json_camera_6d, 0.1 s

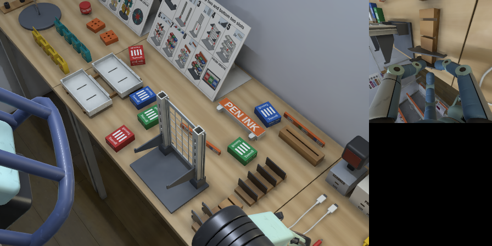R 123 292 1214, -46 4 89, 5 100 -2, 20, tips 0 -18 147, 16 9 146, -16 9 146. Base. Camera 2062, -1 -62 -79
{"arm": {"position": [0.123, 0.292, 1.214], "rotation": [0.887, -0.031, 0.462, 0.046, 0.999, -0.021], "gripper": 0.020, "thumb": [0.000, -0.018, 0.147], "index": [0.016, 0.009, 0.146], "middle": [-0.016, 0.009, 0.146]}, "base": [0.000, 0.000, 0.000]}

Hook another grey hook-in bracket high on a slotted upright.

{"arm": {"position": [0.129, 0.299, 1.228], "rotation": [0.897, 0.000, 0.442, 0.005, 1.000, -0.009], "gripper": 0.020, "thumb": [0.000, -0.018, 0.147], "index": [0.016, 0.008, 0.146], "middle": [-0.016, 0.009, 0.147]}, "base": [0.000, 0.000, 0.000]}
